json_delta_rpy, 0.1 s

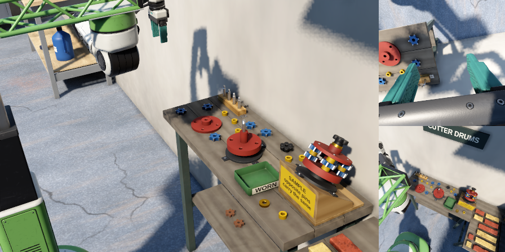R 638 429 318, 0 0 -100, 0 100 0, 78. Base. Camera -23 -1310 990, 34 78 -52, 90 -44 -7

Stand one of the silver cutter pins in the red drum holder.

{"arm": {"position": {"x": 0.3, "y": 0.1, "z": -0.3}, "grip": 0.45}}
